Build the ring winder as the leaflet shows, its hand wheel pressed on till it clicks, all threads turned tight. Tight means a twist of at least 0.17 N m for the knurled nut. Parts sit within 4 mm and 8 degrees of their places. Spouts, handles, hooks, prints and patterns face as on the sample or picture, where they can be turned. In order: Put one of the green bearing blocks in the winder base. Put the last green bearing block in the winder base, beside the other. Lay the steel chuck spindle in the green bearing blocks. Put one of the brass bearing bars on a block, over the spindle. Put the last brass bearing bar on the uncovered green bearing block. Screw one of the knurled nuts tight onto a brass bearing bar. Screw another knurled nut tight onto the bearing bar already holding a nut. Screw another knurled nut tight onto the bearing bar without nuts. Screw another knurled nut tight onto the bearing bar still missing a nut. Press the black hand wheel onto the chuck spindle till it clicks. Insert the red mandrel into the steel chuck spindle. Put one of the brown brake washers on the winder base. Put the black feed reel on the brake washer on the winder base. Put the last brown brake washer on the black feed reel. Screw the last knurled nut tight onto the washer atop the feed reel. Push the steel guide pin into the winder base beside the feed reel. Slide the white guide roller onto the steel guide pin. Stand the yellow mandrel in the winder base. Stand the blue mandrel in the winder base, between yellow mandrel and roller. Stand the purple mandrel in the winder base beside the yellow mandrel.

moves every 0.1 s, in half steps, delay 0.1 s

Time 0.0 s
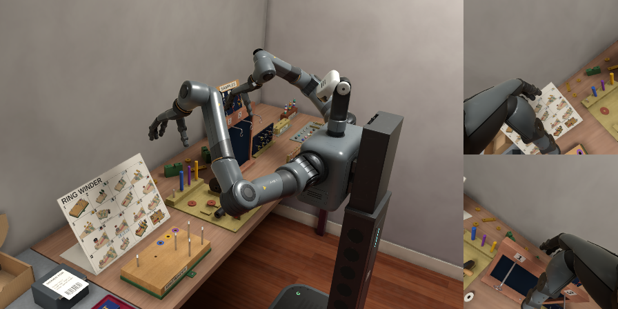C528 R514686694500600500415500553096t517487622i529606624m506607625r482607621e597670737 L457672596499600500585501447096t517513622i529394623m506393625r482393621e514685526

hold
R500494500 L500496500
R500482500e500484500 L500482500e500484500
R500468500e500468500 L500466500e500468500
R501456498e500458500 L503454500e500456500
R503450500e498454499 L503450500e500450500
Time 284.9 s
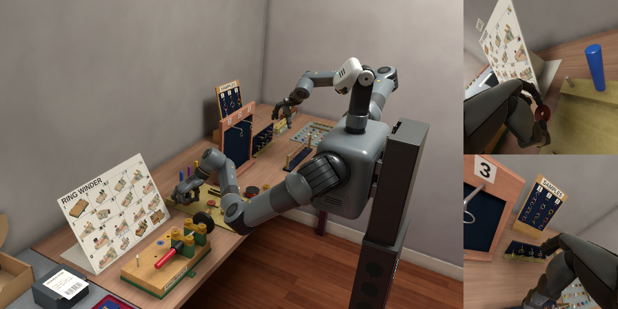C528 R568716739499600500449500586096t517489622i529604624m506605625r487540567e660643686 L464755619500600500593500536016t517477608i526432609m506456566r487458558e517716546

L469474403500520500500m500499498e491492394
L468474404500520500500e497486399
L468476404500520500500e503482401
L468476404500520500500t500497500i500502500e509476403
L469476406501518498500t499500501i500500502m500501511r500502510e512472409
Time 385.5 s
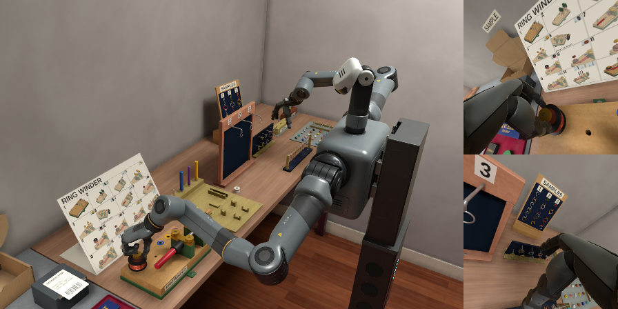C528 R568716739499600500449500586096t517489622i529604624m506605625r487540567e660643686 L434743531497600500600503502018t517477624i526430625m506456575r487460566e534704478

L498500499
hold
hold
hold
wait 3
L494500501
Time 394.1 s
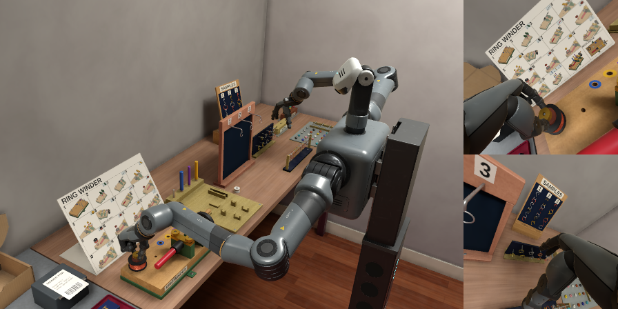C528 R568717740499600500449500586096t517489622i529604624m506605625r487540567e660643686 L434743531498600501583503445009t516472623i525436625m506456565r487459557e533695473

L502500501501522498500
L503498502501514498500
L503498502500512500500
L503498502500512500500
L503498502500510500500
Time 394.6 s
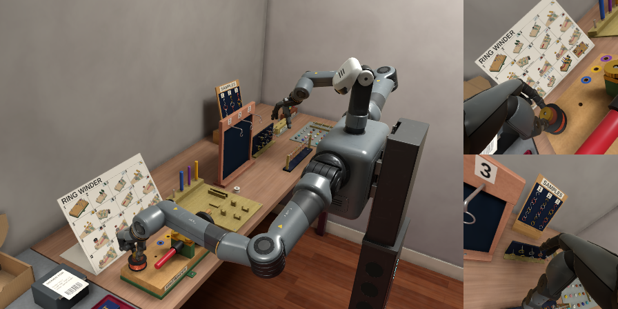C528 R568716739499600500449500586096t517489622i529604624m506605625r487540567e660643686 L433743531498600502572503431009t515471623i525437625m506455563r486458556e531694474

L505498504500510500500
L505498504500510500500
L505498504501512498500
L505498504501512498500
L505498504500510500500
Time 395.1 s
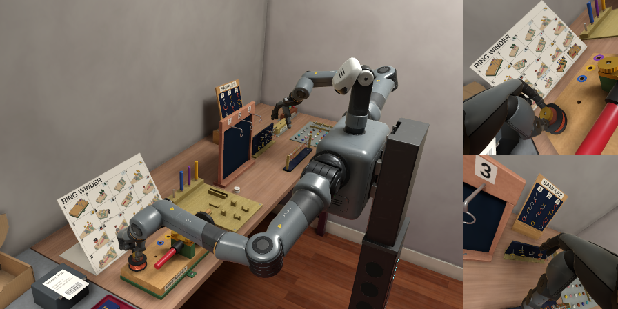C528 R568716739499600500449500586096t517489622i529604624m506605625r487540567e660643686 L433743531498600502566503425009t516471623i525437625m506455563r486458556e530694475

L505498504500510500500
L505498504501512498500
L505498504501512498500
L505498504500512500500t509461481i497539477
L505498504500512500500
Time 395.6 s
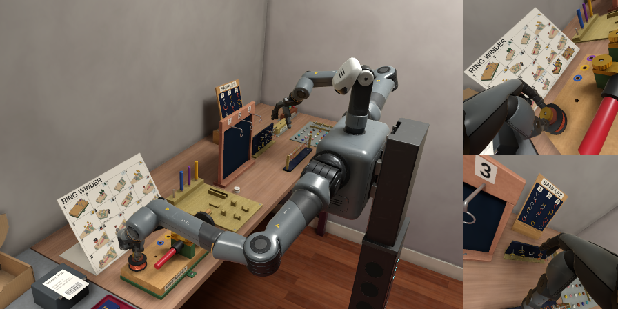C528 R568716739499600500449500586096t517489622i529604624m506605625r487540567e660643686 L433743531499600503559503419009t516471623i525437625m506455563r486458556e529694477

L505498504500512500500
L506498505500510500500
L506498505501510498500
L508500503501512498500
L508500503500512497500
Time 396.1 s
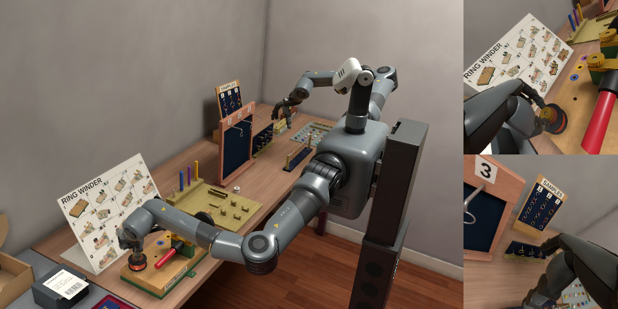C528 R568716739500600500449500586096t517489622i529604624m506605625r487540567e660643686 L433743531498600503551503414009t518471623i525436625m506455563r486458556e528694478

L506498505498512499500
L506500505500512500500
L508500503501512498500
L508498503501514498500
L508500503501520498500
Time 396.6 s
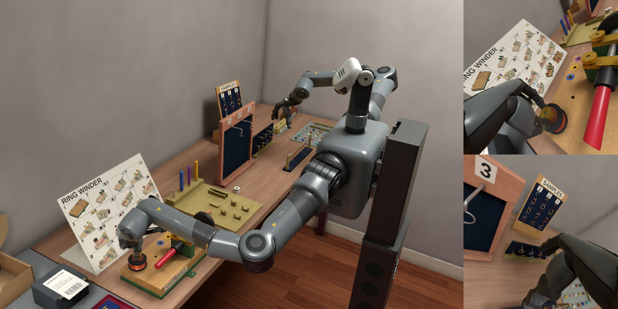C528 R568716739500600500449500586096t517489622i529604624m506605625r487540567e660643686 L432743531499600503543503410009t518471623i525436625m506455563r486458556e526695480

L503498500500500500500
hold
hold
hold
hold
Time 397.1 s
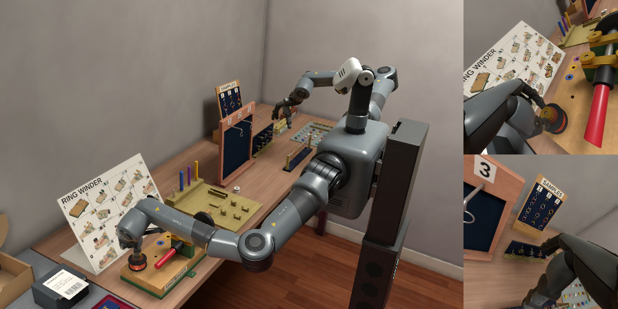C528 R568717740499600500449500586096t517489622i529604624m506605625r487540567e660643685 L432743531498600503541503409009t518471623i525436625m506455563r486458556e525695480

hold
Lt505461481
L503498502500506500500
L508498506501518498500
L510496507500528497500
L508498506500532497500
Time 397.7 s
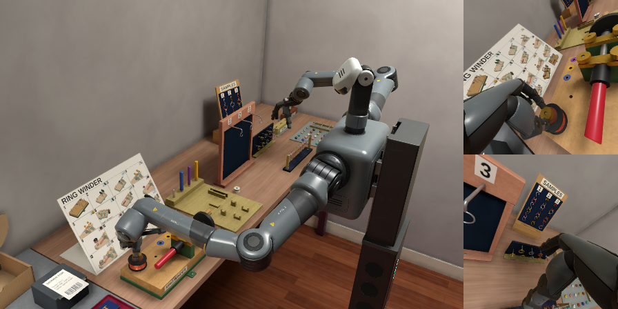C528 R568716739500600500449500586096t517489622i529604624m506605625r487540567e660643686 L432743532499600503534503406009t517471623i525436625m506455563r486458556e524695481

L509496505501530498500
L509496505500522500500
L503496500500490500500
hold
hold
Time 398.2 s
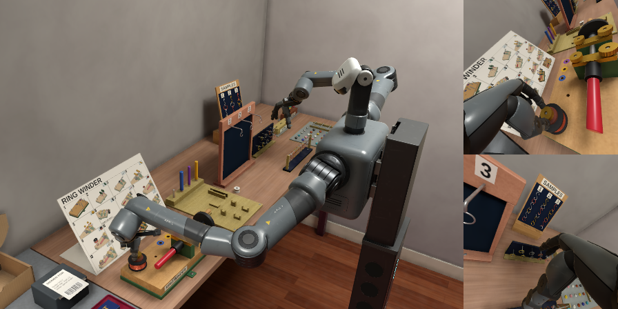C528 R568717739500600500449500586096t517489622i529604624m506605625r487540567e660643686 L432743532500600503526503403009t517471623i525436625m506455563r486458556e521695484

hold
hold
hold
L508496503498510499500
L509496505498516499500
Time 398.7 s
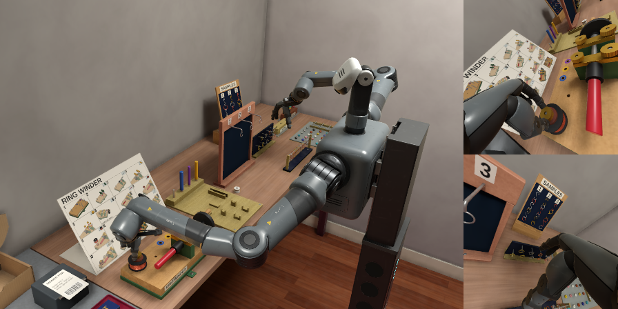C528 R568716740499600500449500586096t517489622i529604624m506605625r487540567e660643686 L432743532499600503525503403009t516471623i525437625m506455563r486458556e522695484

L508496503498512499500
L503498500500496500500
hold
hold
hold
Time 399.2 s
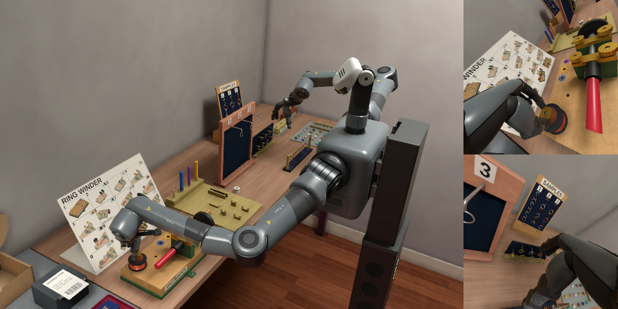C528 R568717740499600500449500586096t517489622i529604624m506605625r487540567e660643686 L432743532499600502524502403009t517471623i525437625m506455563r486458556e521695484

hold
hold
L506496502500508500500
L510496503501512498500
hold
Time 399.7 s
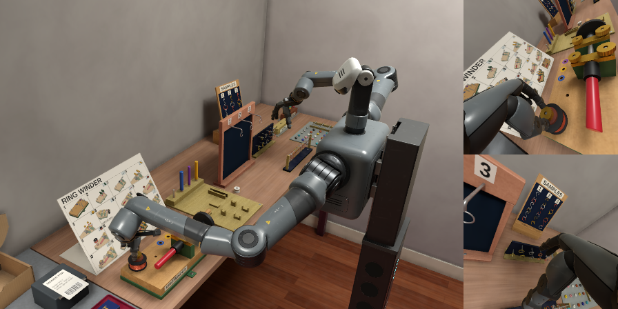C528 R568717740500600500449500586096t517489622i529604624m506605625r487540567e660643686 L432743532499600503521503402009t517471623i525437625m506455563r486458556e521695485

hold
L504496501500500500500
hold
hold
hold
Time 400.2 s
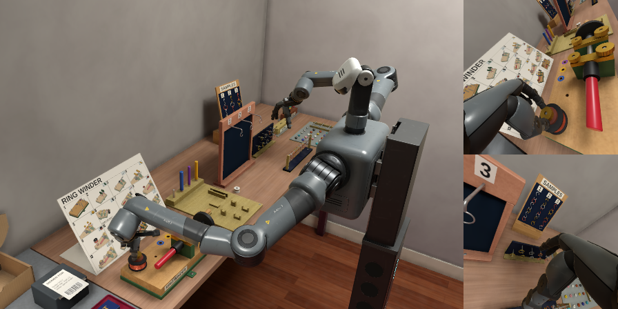C528 R568716739500600500449500586096t517489622i529604624m506605625r487540567e660643686 L432743532499600503521503402009t517471623i525437625m506455563r486458556e520695485

L504496501500502500500
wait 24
L503498500500500500500
hold
hold
hold
Lt504475491i498525489
Lt501496499i500505499
Lt500501500i500499500
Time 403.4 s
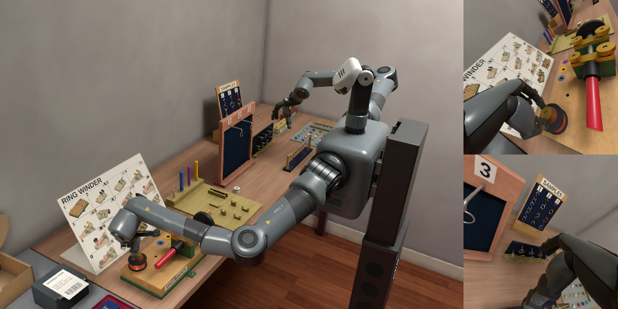C528 R568717740499600500449500586096t517489622i529604624m506605625r487540567e660643686 L432743532499600503521503402009t517471623i525437625m506455563r486458556e521695485

Lt500501500i500499500
Lt500501500i500499500
Lt500502500i500499500
Lt500507499i501494499m500501503r500501503
Lt500509500i501490499m500501507r500502506
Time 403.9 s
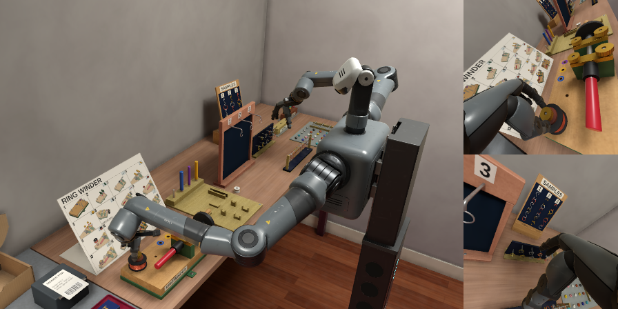C528 R568717740499600500449500586096t517489622i529604624m506605625r487540567e660643686 L432743532499600503521503402015t517475623i525433625m506455563r486458556e521695485

Lt500506500i501493499m500501508r500502508
Li500497500m500501507
L500494500m500500505r500500504
L502482501500502500500
L503470512500500500500t500495500i500503500m500499502r500500502
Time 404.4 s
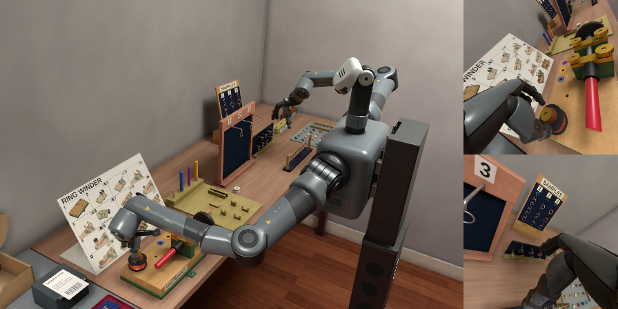C528 R568717740499600500449500586096t517489622i529604624m506605625r487540567e660643686 L433742532499600503520503402025t517482623i526425625m506457573r487460565e521695485

L508466539500496500500t500491500i499509500
L513470568500490500500t500497500i500502500
L515480592498484499500t501486497i499514497m500500498r500500498
L516490603498482499500t500499500i500502500m500501500r500499500
L517496609500482500500t500499501i500503501m500500501r500500501
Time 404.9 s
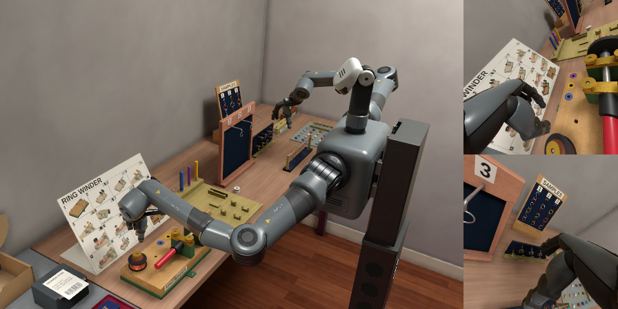C528 R568716739499600500449500586096t517489622i529604624m506605625r487540567e660643686 L436735549500600502529502404009t517471622i525436623m506456574r487460566e520695485

L517498609500482500500t500502501i500499501m500500501r500500501
L518498607500482500500t501483495i498517494m500500498r500500498
L518496607500482500500t500499500i500501500m500500501r500501500
L518496607500482500500t500491498i499508498m500500499r500500499
L518498607500482500500t499508503i501491503m500500501r500500501
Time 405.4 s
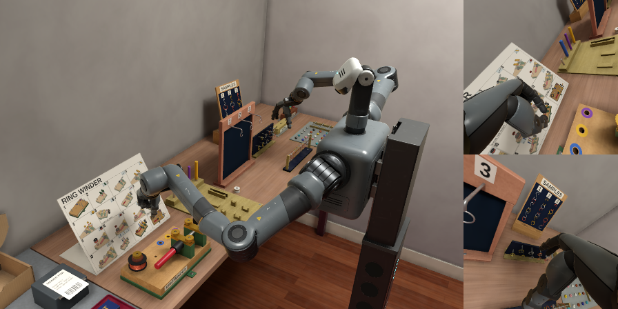C528 R568716740499600500449500586096t517489622i529604624m506605625r487540567e660643686 L440734578500600501545501411000t517466622i525442623m506456574r487460566e515699494

L517498606500482500500
L517496606500482500500
L518496607499482502500
L518498607499484502500t500501500
L518498607500484500500
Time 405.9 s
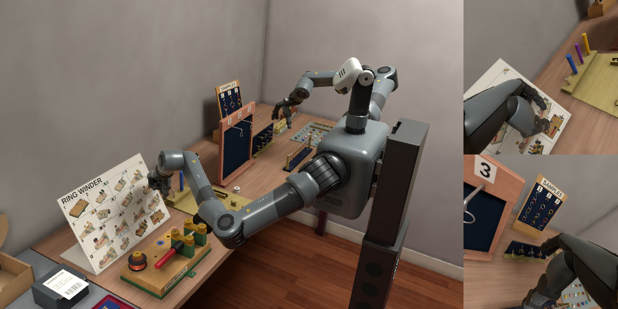C528 R568716740499600500449500586096t517489622i529604624m506605625r487540567e660643686 L445734608500600500559500419009t517471624i525436625m506456575r487460566e509703513

L517500606500482500500
L517504606500478500500
L517516596500478500500
L513538571499482502500
L508550542500488503500
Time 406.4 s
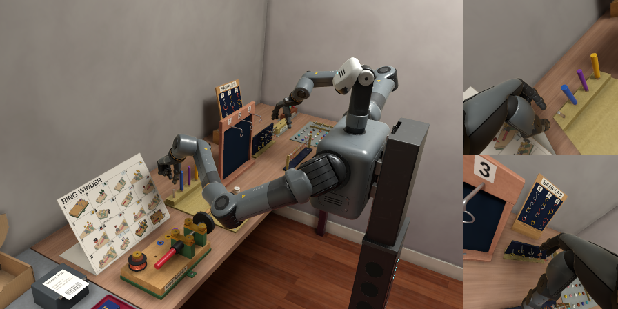C528 R568717740499600500449500586096t517489622i529604624m506605625r487540567e660643686 L450736637501600500573499432009t517471624i525436625m506456575r487460566e507704538

L502544514502492501500
L499530502
L500512497500498500500
hold
L500500500
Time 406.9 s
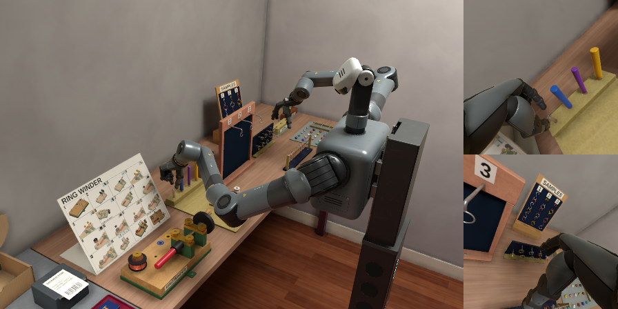C528 R568716739499600500449500586096t517489622i529604624m506605625r487540567e660643686 L451744640500600500577500436009t517471624i525436625m506456575r487460566e510707544

hold
hold
hold
L498510499500498500500
L496520499
L496528499
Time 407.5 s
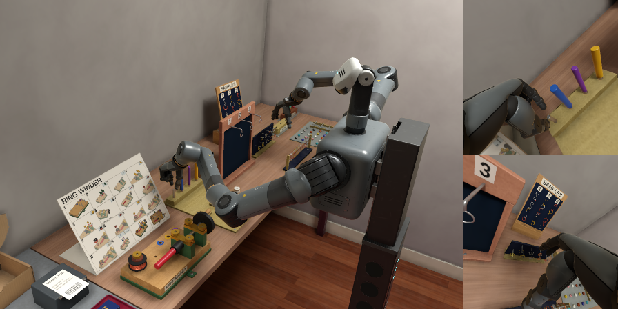C528 R568716740499600500449500586096t517489622i529604624m506605625r487540567e660643686 L450746640500600500577500437009t517471624i525436625m506456575r487460566e510707544

L497530500
L500528500
L500522500
L500512500
hold
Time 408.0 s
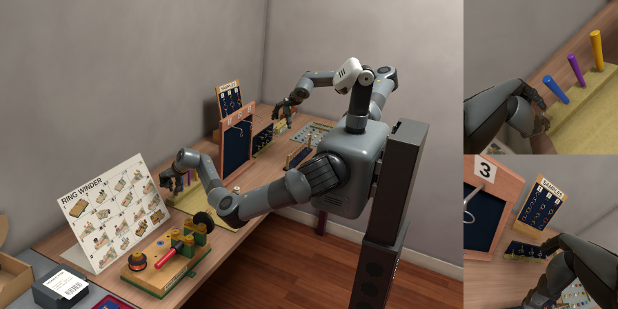C528 R568716740499600500449500586096t517489622i529604624m506605625r487540567e660643686 L450753640500600499577500437009t517471624i525436625m506456575r487460566e511709545

hold
Lt500497500i500502500
Lt500494500i499504500
hold
Lt500495500i499505500
Lt500495500i499505500
Lt500495500i499505500
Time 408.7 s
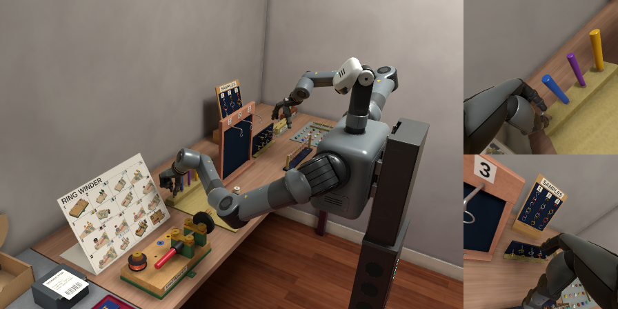C528 R568717740499600500449500586096t517489622i529604624m506605625r487540567e660643686 L450753640500600500577500437001t517466624i525440625m506456575r487460566e512709545

Lt500495500i499505500
Lt501497499i500503499
Lt501493497i499507497m500500498r500500498
Lt502490496i499510495m500500497r500500497
hold
